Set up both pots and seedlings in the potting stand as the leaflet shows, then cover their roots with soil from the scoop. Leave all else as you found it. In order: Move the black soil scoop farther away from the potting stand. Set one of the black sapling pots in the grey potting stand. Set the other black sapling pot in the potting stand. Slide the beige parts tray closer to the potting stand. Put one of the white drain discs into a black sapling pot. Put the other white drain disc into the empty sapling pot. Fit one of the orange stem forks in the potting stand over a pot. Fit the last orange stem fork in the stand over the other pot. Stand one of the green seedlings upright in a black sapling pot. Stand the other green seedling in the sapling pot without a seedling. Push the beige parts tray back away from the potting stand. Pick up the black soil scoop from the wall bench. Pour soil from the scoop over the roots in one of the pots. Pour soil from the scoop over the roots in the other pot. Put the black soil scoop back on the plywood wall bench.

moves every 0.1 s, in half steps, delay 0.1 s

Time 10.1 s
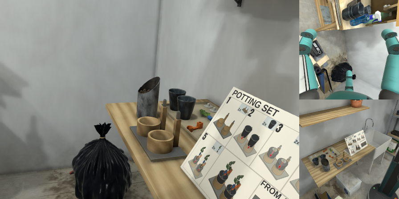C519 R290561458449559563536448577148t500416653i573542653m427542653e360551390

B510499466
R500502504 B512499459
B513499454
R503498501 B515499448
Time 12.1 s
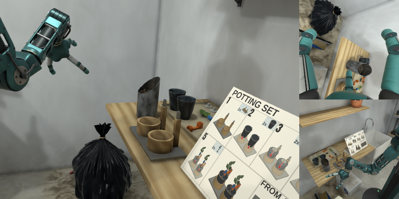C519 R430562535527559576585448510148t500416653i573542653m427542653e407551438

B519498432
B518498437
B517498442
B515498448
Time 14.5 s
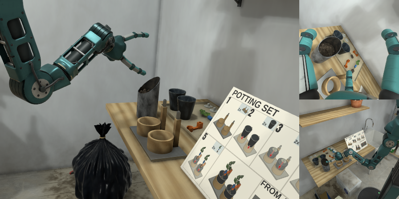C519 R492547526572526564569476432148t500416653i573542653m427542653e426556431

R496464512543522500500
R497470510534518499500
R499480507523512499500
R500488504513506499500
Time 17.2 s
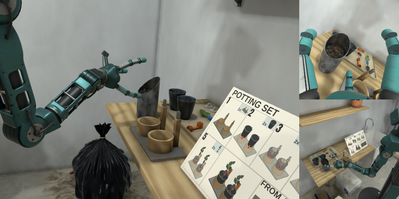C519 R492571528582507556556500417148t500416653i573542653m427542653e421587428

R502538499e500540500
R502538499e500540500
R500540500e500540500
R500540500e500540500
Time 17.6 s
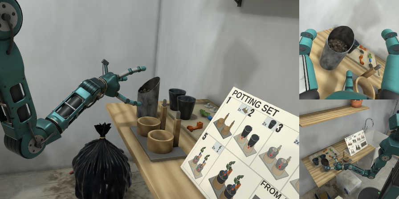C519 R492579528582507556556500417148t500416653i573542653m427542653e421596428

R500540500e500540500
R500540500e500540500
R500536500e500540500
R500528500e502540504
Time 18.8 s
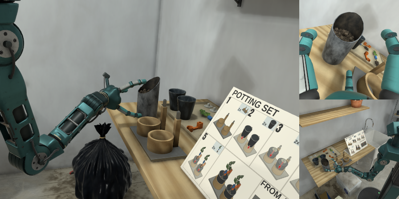C519 R495592530581507559559500419147t500418653i571541653m429541653e422610430

R559520534500484500500t500504500i496498500m504498500
R554520532500484500500t500503500
R544518529500486500500t500504502i493496502m507496502
R535516527500486500500t500499500i500500499m500500499
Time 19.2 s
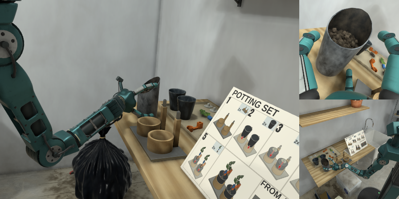C519 R506596537574507567567500426136t500423653i566538653m434538653e431607436

R530516525500486500500t500502501i496498501m504498501
R519510514t500509501i489493502m511494502
Rt500500499i502501499m498501499
hold
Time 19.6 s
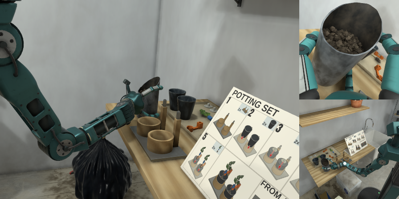C519 R511599541568507573573500431122t500427654i559534655m441534655e438604441

hold
hold
hold
hold
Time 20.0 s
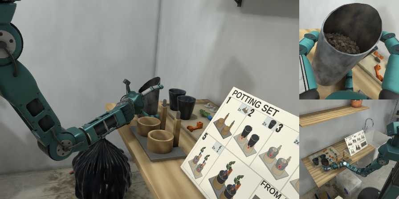C519 R512599541569507572573500431135t500424653i566538652m435538652e438604441

hold
Rt500507500i495497500m505497500
Rt500512500i490494500m510494500
Rt500512500i489494500m511494500
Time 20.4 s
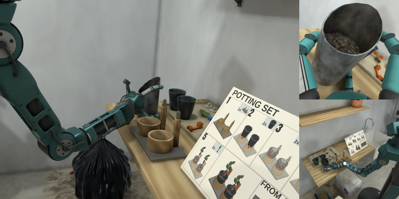C519 R511599541569507572573500431129t500427653i563536652m437536652e438604441

Rt500499501i498499501m502499501
Rt500507502i488493502m512493502
Rt500519502i475485501m525486501
Rt500527500i469482498m531482498
Rt500528500i474484498m527484498
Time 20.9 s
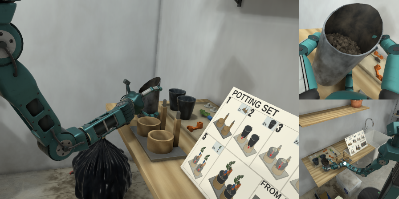C519 R511599541569507572573500431113t500429653i554531654m446531654e438604441

Rt500533498i469482493m531482493
Rt500536498m530482492
Rm530483493
Rt500534500i477487495m524486495
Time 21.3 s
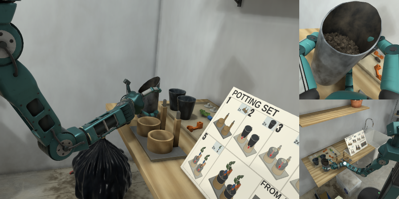C519 R512599541569507572573500431104t500427651i546526653m453527653e438603441

Rt500529501i484491497m517490497
Rt500525501i489494498m512493498
Rt500523502i493496499m509495499
Rt500520502i495497499m506496499
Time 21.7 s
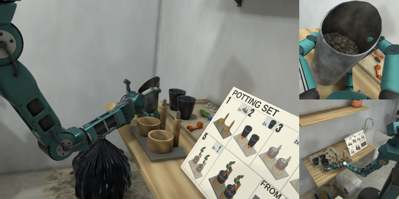C519 R512599541569507572573500431105t500426650i546527653m452528653e438603441

Rt500519502i497498499m505497499
Rt500517502i498499499m503498499
Ri499499500m502499500
Rt500516502i499500500
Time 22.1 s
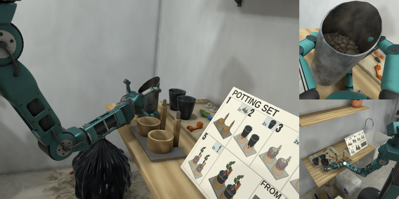C519 R512599541569507572573500431107t500426650i547527653m451528652e438603441

Rm502499500
Rt500515502i500500499m501499500
hold
hold
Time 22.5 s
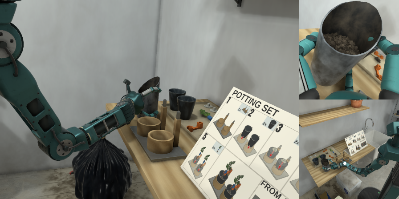C519 R512599541569507572573500431107t500426650i548528653m451528652e438603441

Rm501500500
hold
Rt500514502i501500500
hold
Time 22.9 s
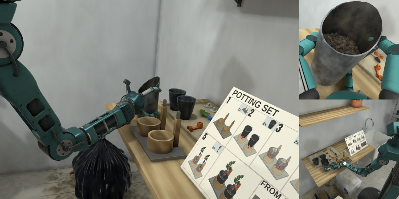C519 R512599541569507572573500431108t500426650i548528652m451528652e438603441

hold
hold
hold
hold
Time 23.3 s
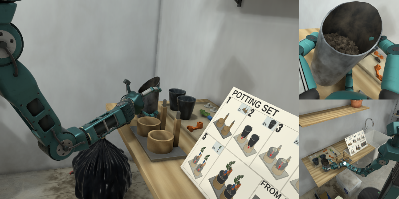C519 R512599541569507572573500431109t500426650i549528652m450529652e438603441

hold
hold
hold
hold
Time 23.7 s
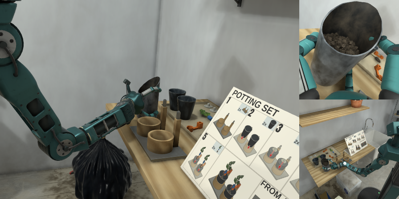C519 R512599541569507572573500431109t500426650i549528652m450529652e438603441

hold
hold
hold
hold
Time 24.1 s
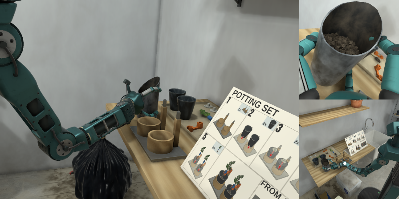C519 R512599541569507572573500431109t500426650i549528652m450529652e438603441

hold
hold
hold
R497476499
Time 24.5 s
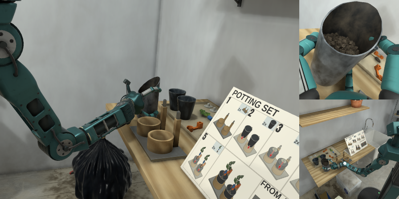C519 R512599541569507572573500431109t500426650i549528652m450529652e438603441

R494456502500502500500
R482448509502510499500
R465456514502520499500
R455472516502524499500
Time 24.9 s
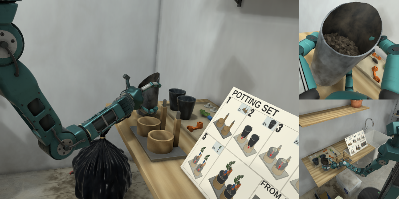C519 R510593542571508570570500429109t500427650i550529652m450529652e438603442

R456484518502524499500t500514502i499499500
R461492516501522502500
R467490514503520501500
R470492512503518501500t500515502i498499500m503498500
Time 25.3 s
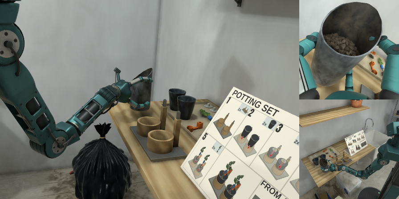C519 R501590546582508557557500418109t500427651i550529652m450529652e431604445

R470494512502516499500i497498500
R472494511500516500500m504498500
R472494511500516500500
R472494511501516502500
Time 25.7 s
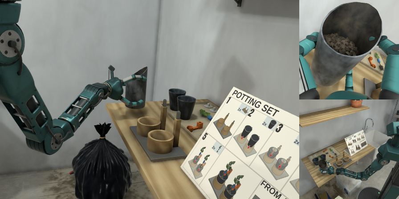C519 R496589548588508546546500411109t500427651i550529652m450529652e427604448

R470494510501516502500
R470492510502516499500
R469494513502518499500
R467500514500520500500
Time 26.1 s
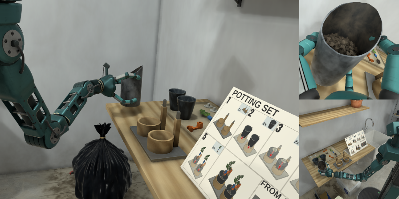C519 R489588551593508535535501406109t500427651i550529652m450529652e423602453

R465504514500520500500
R475520508501514502500
R488528503502508499500
R497522499
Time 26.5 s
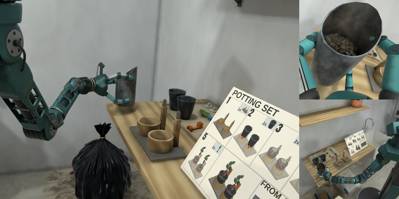C519 R483591554597509523523501403109t500427651i550529652m450529652e420599459

hold
hold
hold
hold
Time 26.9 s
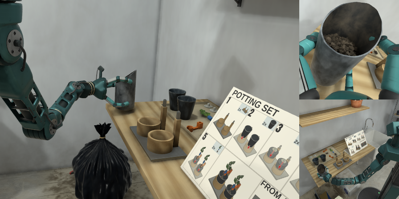C519 R483594554597508521521501402109t500427651i550529652m450529652e419599460

hold
R500494496
hold
hold
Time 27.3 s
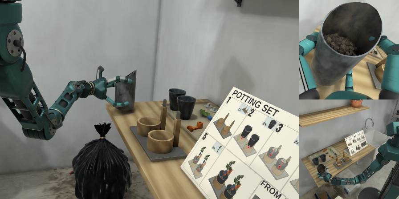C519 R483594554597508521521501402109t500427651i550529652m450529652e419599459

hold
hold
hold
hold
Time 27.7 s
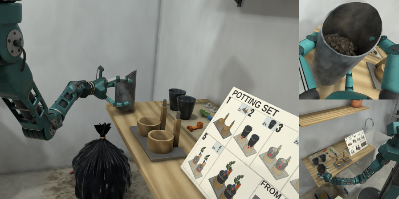C519 R483594553597508521521501402109t500427651i550529652m450529652e419599459

R499498498
R499510498
R499520498501500502500
R499520498
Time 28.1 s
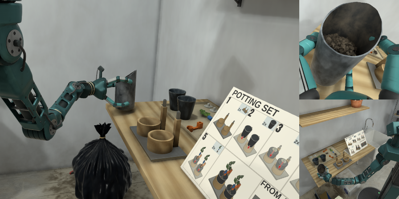C519 R483595553597508521521501402109t500427651i550529652m450529652e419599459

R499512498
R499506498
hold
hold
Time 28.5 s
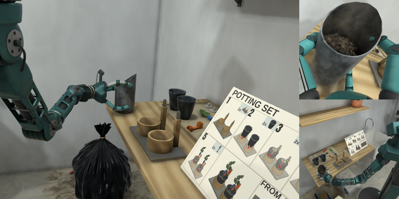C519 R483598553597509521521501402109t500427651i550529652m450529652e419599459

hold
hold
hold
R499500498t500514502i498499500m502499500
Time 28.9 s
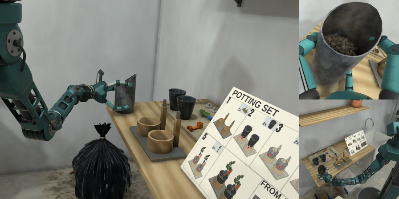C519 R483598553597509521521501402109t500427651i550529652m450529652e419599459

Rt500507503i505503501m496503501
Rt500499503i514508501m487508501
Rt500495502i517510500m483510500
Ri514508499m485508499
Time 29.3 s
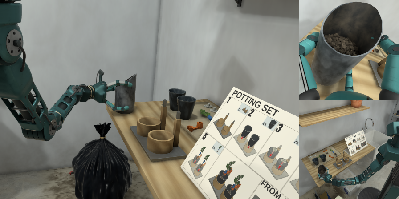C519 R483598553597509522522501402118t500426652i555532653m445532653e419599459

Rt500495499i507504499m493504499
Rt500499499i502501499m498501499
hold
Rt500501500
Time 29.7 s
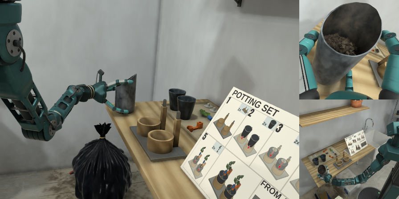C519 R483598553597509521521501402141t500421652i568539653m432539653e419599459

hold
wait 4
R501500502
R501502502
hold
